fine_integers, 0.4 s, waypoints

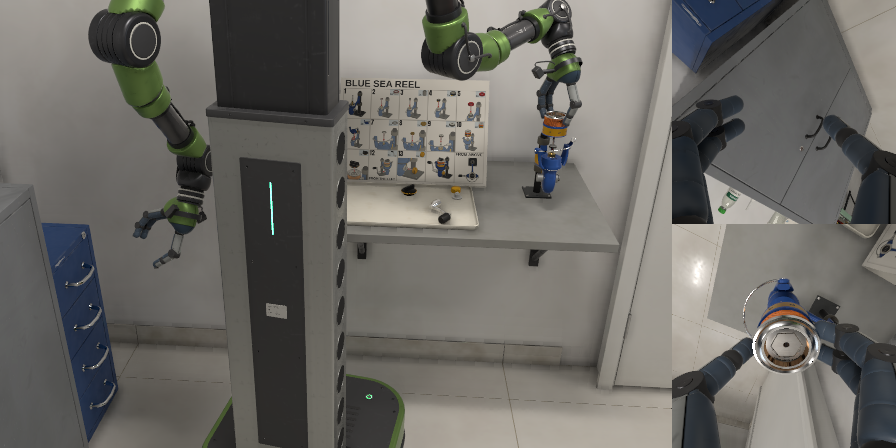R 402 -535 1020, 0 0 -100, 77 64 0, 51, tips 0 -34 145, 12 34 147, -12 34 147. L -82 340 784, -23 66 -71, -54 -70 -47, 72, tips 0 45 145, 12 -44 146, -12 -44 146. Base. Camera -1352 -449 1567, 86 23 -45, 26 -97 0
40224,-53482,101981,-13320,-28425,16,5097,0,-3409,14545,1152,3417,14652,-1152,3381,14654,-8159,34010,78439,-23628,6015,5449,7231,0,4534,14526,1151,-4426,14615,-1152,-4387,14608,0,0,0

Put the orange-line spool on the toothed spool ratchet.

40051,-53582,100862,-13319,-28417,9,3630,0,-2642,14440,1152,2753,14560,-1152,2723,14567,-8158,33991,78447,-23634,6013,5438,7280,0,4557,14526,1152,-4457,14616,-1152,-4419,14610,0,20,-1
